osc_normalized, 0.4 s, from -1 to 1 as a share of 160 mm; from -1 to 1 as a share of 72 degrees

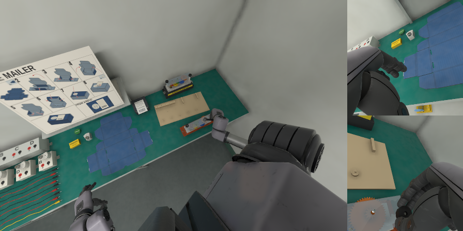R 191 -456 909, 1 0 -100, 39 -92 0, 15, tips 13 32 124, 22 60 124, 5 64 125, -12 43 56, -28 40 51. L 382 348 1006, 0 0 -100, -100 0 0, 96, tips 15 12 123, 26 -105 124, 5 -106 125, -16 -106 122, -40 -102 103. Base. Camera 198 -41 1729, 24 -27 -93, -74 -67 0

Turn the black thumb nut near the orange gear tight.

[-0.004, 0.001, 0.003, 0.005, 0.001, -0.135, 0.99, 0.000, 0.000, 0.000, 0.000, 0.000, 0.000, 0.000, 0.000, 0.000, 0.000, 0.000, 0.000, 0.000, 0.000, 0.000, 0.000, 0.000, 0.000, 0.000, 0.000, 0.000, -1.00, 0.000, 0.000, 0.000, 0.000, 0.000, 0.000, 0.000, 0.000, 0.000, 0.000, 0.000, 0.000, 0.000, 0.000, 0.000, 0.000, 0.000, 0.000]
